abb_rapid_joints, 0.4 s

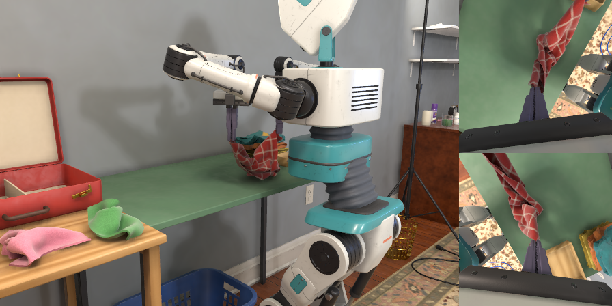R joints 100 41 -80 123 -79 100 31, 359 -142 181, 7 -2 -100, 80 -60 7, 2. L joints 113 37 -96 117 -72 86 20, 378 111 181, 5 -3 -100, -85 -52 -3, 2. Torso joints 315. Base. Camera -621 1139 421, 69 -70 -20, -71 -70 0
T_ROB_R: MoveAbsJ [100.0,40.8,-80.3,123.3,-78.8,99.8,30.6], vmax, fine, tool0;
T_ROB_R: g_MoveTo 1.9;
T_ROB_L: MoveAbsJ [113.2,36.6,-96.3,116.9,-72.4,86.3,20.4], vmax, fine, tool0;
T_ROB_L: g_MoveTo 2.1;
Set_torso [314.8];
Set_base [0.0,0.0,0.0];

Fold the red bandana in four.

T_ROB_R: MoveAbsJ [105.3,39.6,-78.8,119.4,-74.9,102.1,18.9], vmax, fine, tool0;
T_ROB_R: g_MoveTo 5.8;
T_ROB_L: MoveAbsJ [116.3,40.0,-92.7,115.7,-70.3,91.0,7.6], vmax, fine, tool0;
T_ROB_L: g_MoveTo 0.0;
